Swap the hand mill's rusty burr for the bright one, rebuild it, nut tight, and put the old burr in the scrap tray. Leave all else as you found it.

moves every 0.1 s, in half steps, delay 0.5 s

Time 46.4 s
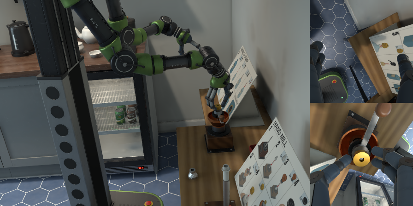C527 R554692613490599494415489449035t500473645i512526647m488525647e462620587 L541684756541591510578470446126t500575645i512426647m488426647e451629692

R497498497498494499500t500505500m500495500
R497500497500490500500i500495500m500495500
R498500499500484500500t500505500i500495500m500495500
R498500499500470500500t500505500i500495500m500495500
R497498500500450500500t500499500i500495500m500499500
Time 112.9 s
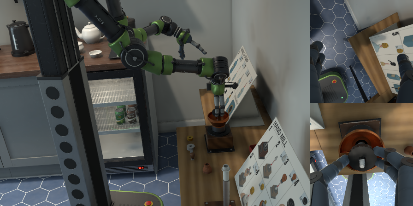C527 R554699613500600499499499400041t500471645i512528647m488530647e473615585 L541684756541591510578470446126t500575645i512426647m488426647e451629692

hold
Rt500512497i500490498m500490498
R497498497t500504499i500497499m500496499
Rt500499500i500501500m500501500
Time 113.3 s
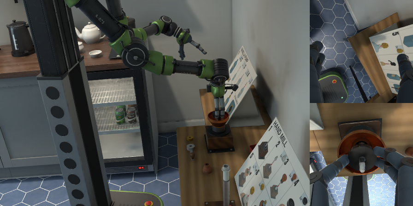C527 R555701613500600499499499400041t500471645i512528647m488530647e474614585 L541684756541591510578470446126t500575645i512426647m488426647e451629692

R497494497t500498500i500502500m500502500
R496478499500504500500t500497500i500503500m500503500
R490460497500508500500t500496500i500504500m500504500
R469460493500518500500t500494500i500507500m500506500
R445472489500530500500
R423496487500540500500i500504500m500503500
R413516484500548500500
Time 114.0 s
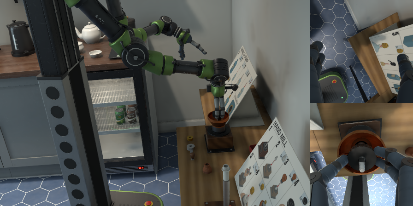C527 R555700613500600499499499400045t500468645i512530647m488531647e474614585 L541684756541591510578470446126t500575645i512426647m488426647e451629692

R410534484500550500500
R413548484499552502500
R420558484499552502500
R427568485497552500500
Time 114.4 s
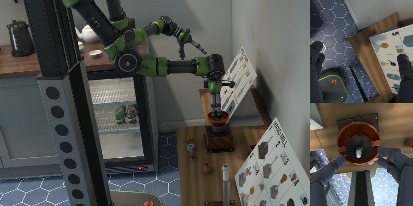C527 R550695612500600499488499401056t500463645i512536647m488537647e466618584 L541684756541591510578470446126t500575645i512426647m488426647e451629692

R436576487498552499500
R442582489498552499500
R454588491500552500500
R462590493500550500500
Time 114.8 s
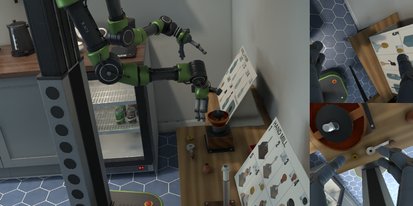C527 R538699610499600498465498406058t500462645i512537647m488537647e448625582 L541684756541591510578470446126t500575645i512426647m488426647e451629692

R474588494500548500500
R483580496498542499500
R491556498498530499500
hold
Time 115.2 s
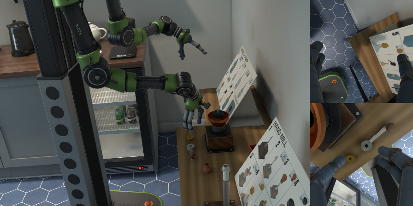C527 R526713608498600498437497423058t500462645i512537647m488537647e437628581 L541684756541591510578470446126t500575645i512426647m488426647e451629692

hold
hold
hold
hold
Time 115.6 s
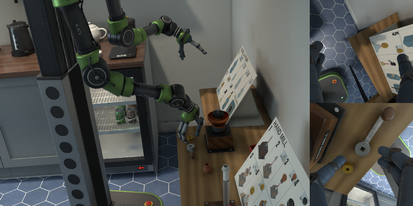C527 R522726607497600498419496441058t500462645i512537647m488537647e436628581 L541684756541591510578470446126t500575645i512426647m488426647e451629692

R497518497t500505500i500495500m500495500
R497536497
R497546497t500505500i500495500m500495500
R497542497t500505500i500495500m500495500
R498528499t500505500i500495500m500495500
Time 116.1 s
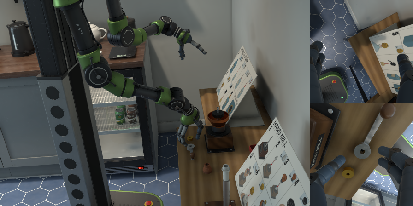C527 R522729607497600498416497445058t500462645i512537647m488537647e437628582 L541684756541591510578470446126t500575645i512426647m488426647e451629692

Rt500505500i500495500m500495500
Rt500505500i500495500m500495500
Rt500505500i500495500m500495500
Ri500495500m500495500
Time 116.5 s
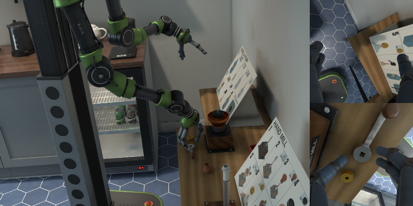C527 R522733607497600498417496445049t500466645i512533647m488533647e440627582 L541684756541591510578470446126t500575645i512426647m488426647e451629692

Rt500505500i500495500m500495500
Rt500504500i500495500m500494500
Rt500504500i500495500m500494500
Rt500505499i500496499m500495499
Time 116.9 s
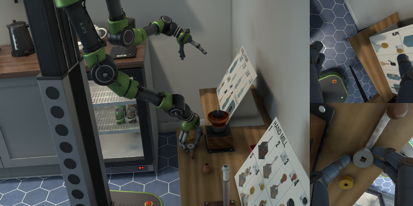C527 R522737607497600498417497445040t500471645i512528647m488528647e443627583 L541684756541591510578470446126t500575645i512426647m488426647e451629692

Rt500517493i500487495m500487495
Rt500528487i500479491m500479491
Rt500531485i500477491m500477490
R498496499i500477491m500476490
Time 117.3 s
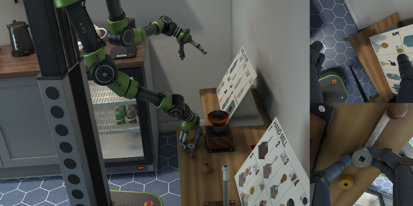C527 R522737607498600498417497445029t500476646i512522647m488522647e443627583 L541684756541591510578470446126t500575645i512426647m488426647e451629692

R498474499
R498448499
R504412501
R510386500499502502500
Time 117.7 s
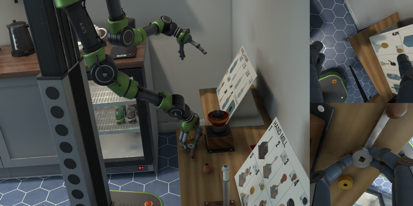C527 R522737607497600498417497445025t500478644i512520646m488521647e443627583 L541684756541591510578470446126t500575645i512426647m488426647e451629692

R522368502
R532364505497502500500
R546366506496502502500
R559372509
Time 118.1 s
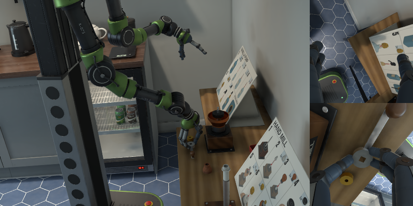C527 R522734607497600498417497445025t500479644i512521646m488521647e440627582 L541684756541591510578470446126t500575645i512426647m488426647e451629692

R575380512496502502500
R587390514
R599404518497502500500t500528487i500476490
R603422519497502500500
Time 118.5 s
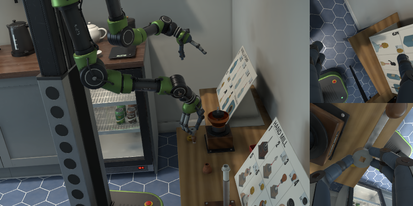C527 R526713608497600497416496446025t500479644i512521646m488521647e433628581 L541684756541591510578470446126t500575645i512426647m488426647e451629692

R593454516
R574482513
R546498506
hold
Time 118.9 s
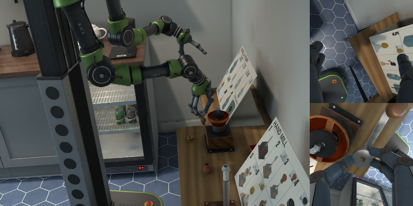C527 R538694610496600495416494446025t500479644i512521646m488521647e440627582 L541684756541591510578470446126t500575645i512426647m488426647e451629692

hold
R498500499
hold
hold
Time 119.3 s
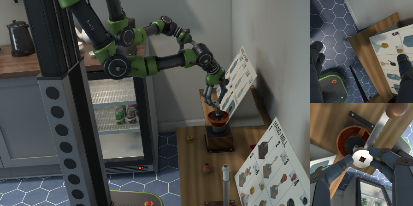C527 R551687612496600494415493447025t500479644i512521646m488521647e455623586 L541684756541591510578470446126t500575645i512426647m488426647e451629692

R500502500
R499506502
R499512502
R497520500
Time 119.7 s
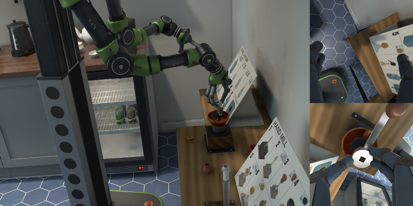C527 R554688613496600494415493447025t500479644i512521646m488521647e458622587 L541684756541591510578470446126t500575645i512426647m488426647e451629692

R498530499
R498538499
R498540499
R498532499
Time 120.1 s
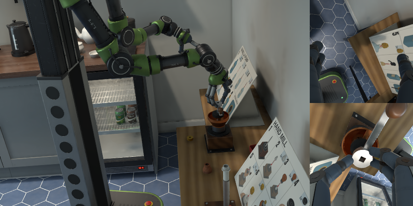C527 R555689613496600494415494447025t500479644i512521646m488521647e458622587 L541684756541591510578470446126t500575645i512426647m488426647e451629692

R497520497
hold
hold
hold
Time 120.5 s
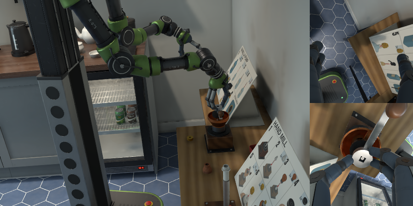C527 R555694613496600494415493447025t500479644i512521646m488521647e459621587 L541684756541591510578470446126t500575645i512426647m488426647e451629692

Rt500521492i500481493m500481493
R498500499t500507498i500493498m500493498
R498498499t500499500i500501500m500501500
R497494500t500498500i500502500m500502500
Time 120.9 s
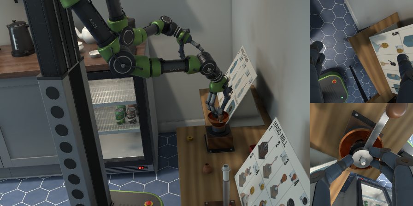C527 R555697613496600494415494447025t500479644i512521646m488521647e460621587 L541684756541591510578470446126t500575645i512426647m488426647e451629692

R496476499500498500500t500497500i500503500m500503500
R493458499500494500500t500496500i500504500m500504500
R479456506499486502500t500492501i500508500m500508500
R463470511499478502500t500494501m500506500
R442502520499468502500i500504500
R429530525500458503500
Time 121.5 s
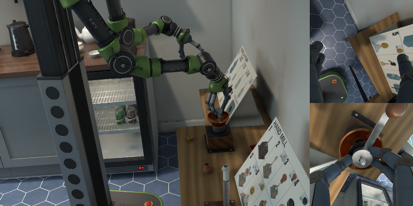C527 R555697613496600494415494447028t500477644i512522647m488523647e460621587 L541684756541591510578470446126t500575645i512426647m488426647e451629692

R423552528500454503500
R423566528500450503500
R426576525500450503500
R429580525500450503500
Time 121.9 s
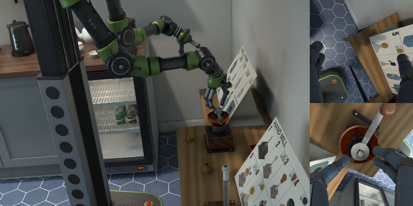C527 R552691614496600494419493442042t500470645i512530647m488529647e457622587 L541684756541591510578470446126t500575645i512426647m488426647e451629692

R433584523500450503500
R436586522500450503500
R442588520500450503500
R447590518499452502500
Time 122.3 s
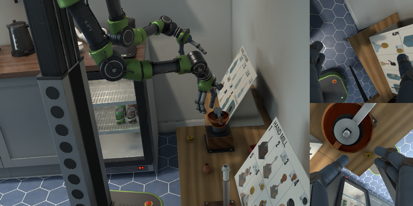C527 R541698618496600492435492425045t500469645i512531647m488531647e450625586 L541684756541591510578470446126t500575645i512426647m488426647e451629692

R457586514499454502500
R468578510500460500500
R481554505
R489528501502486501500
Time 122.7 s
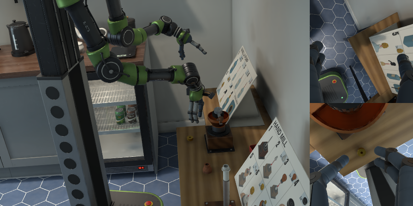C527 R531711622497600491458490410045t500469645i512531647m488531647e447625586 L541684756541591510578470446126t500575645i512426647m488426647e451629692

hold
R497500497500498500500
hold
hold
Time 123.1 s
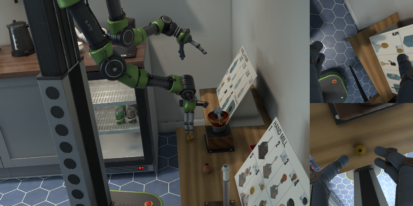C527 R524725625498599489482489402045t500469645i512531647m488531647e451624588 L541684756541591510578470446126t500575645i512426647m488426647e451629692

R498520499t500504500i500495500m500495500
R497538500t500505500
R497548500i500495500m500494500
R498540499t500505500i500495500m500494500
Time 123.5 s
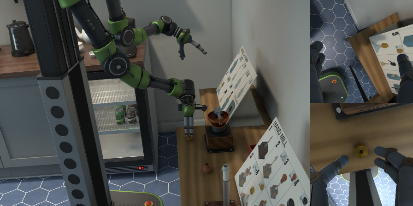C527 R523729625499599490488490401045t500469645i512531647m488531647e454623589 L541684756541591510578470446126t500575645i512426647m488426647e451629692

R497526497t500504500i500495500m500494500
Rt500504500i500495500m500494500
Rt500504500i500495500m500494500
Rt500504501i500495500m500494500
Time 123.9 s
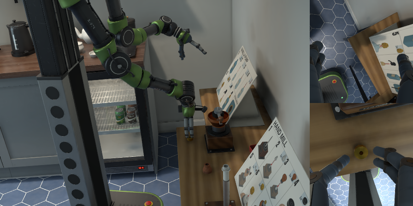C527 R523730625499599489488489401041t500470645i512529647m488529647e456622590 L541684756541591510578470446126t500575645i512426647m488426647e451629692

Rt500504501i500495500m500494500
Rt500499500i500494500m500499499
Rt500506498i500496499m500495498
Rt500516494i500489496m500487495
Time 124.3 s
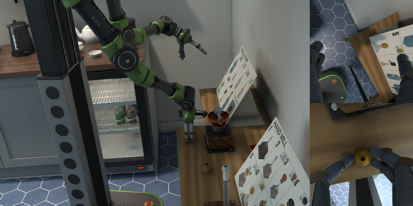C527 R523736625499599490488489401028t500476645i512522647m488521647e462619592 L541684756541591510578470446126t500575645i512426647m488426647e451629692

R497502497t500525489i500483492m500480492
Rt500526487i500481491m500479491
Rt500525488i500481491m500479491
R497496497i500480492
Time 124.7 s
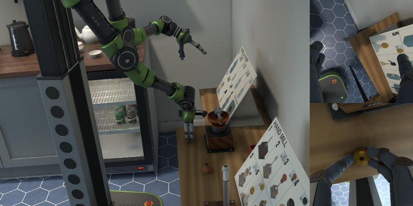C527 R523736625499599490488490401023t500478646i512518647m488518648e462619592 L541684756541591510578470446126t500575645i512426647m488426647e451629692

R498476499500496500500m500478491
R500450497500492500500
R507416495500484500500
R515388491500476500500
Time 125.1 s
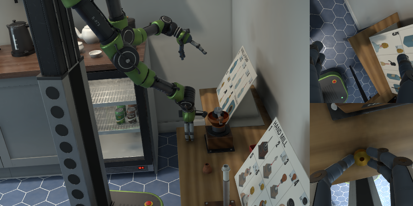C527 R523737625499599490488490401019t500480644i512517647m488517647e463619592 L541684756541591510578470446126t500575645i512426647m488426647e451629692

R527374486500470500500
R539370480500468500500
R553374476500466500500
R564378472500466500500
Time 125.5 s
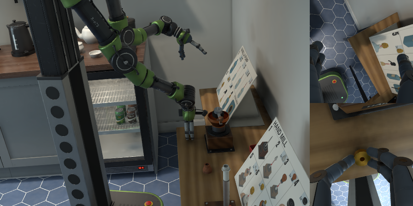C527 R523734625499599490490490401019t500481644i512517646m488517647e459621591 L541684756541591510578470446126t500575645i512426647m488426647e451629692

R575384468500464500500
R582392466500464500500
R590404462499466502500
R590418462499468502500
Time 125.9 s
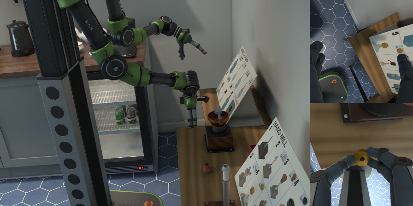C527 R526716624501599490504490401019t500481644i512517646m488517647e451624587 L541684756541591510578470446126t500575645i512426647m488426647e451629692

R582446466499472502500
R564472472500478500500t500523490i500479491
R538490482
hold
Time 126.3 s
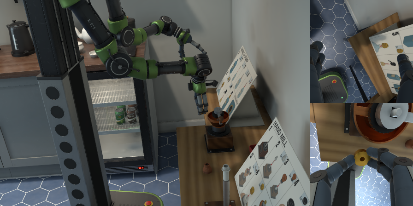C527 R538698619503600491523490403019t500481644i512517646m488517647e458622587 L541684756541591510578470446126t500575645i512426647m488426647e451629692

R504498495
hold
hold
hold
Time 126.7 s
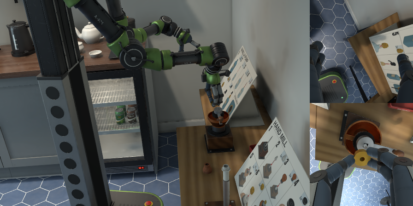C527 R551688614504599491538490408019t500481644i512517646m488517647e472615587 L541684756541591510578470446126t500575645i512426647m488426647e451629692

R498504499
R499510502
R499516502
R497518500
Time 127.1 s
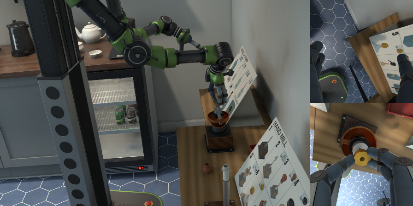C527 R554687613504599491541490409019t500481644i512517646m488517647e475613587 L541684756541591510578470446126t500575645i512426647m488426647e451629692

R496514499
hold
hold
hold
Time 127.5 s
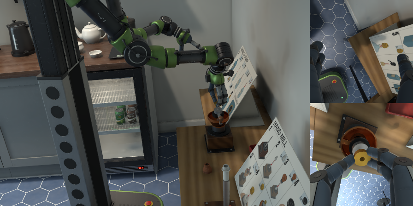C527 R554688613504599491541490409019t500481644i512517646m488517647e475613587 L541684756541591510578470446126t500575645i512426647m488426647e451629692

hold
R498498499500484500500t500527487i500476489m500474488
R497498497500464500500t500531485i500473487m500471486
R497498497500428500500t500531483i500472486m500471485
